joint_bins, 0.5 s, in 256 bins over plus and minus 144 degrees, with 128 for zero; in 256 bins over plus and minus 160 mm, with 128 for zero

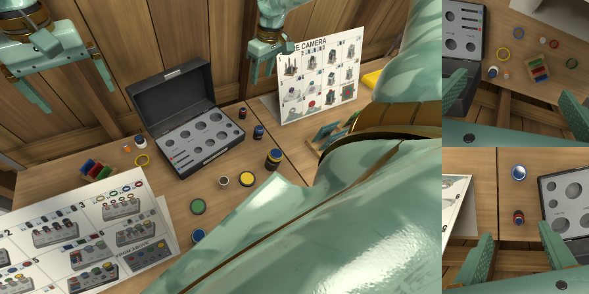R joints -36 119 9 90 135 -69 27, 418 -515 1052, 0 0 -100, 5 100 0, 54. L joints 96 -7 -73 52 130 -133 98, 520 -48 1178, 0 1 -100, 16 99 1, 110. Torso joints 419. Base. Head -42 55. Camera 95 -49 1445, 43 -38 -82, -67 -74 0

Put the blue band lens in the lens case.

138 117 125 132 124 116 136 125 128 128 128 128 128 128 128 255 128 128 128 128 128 128
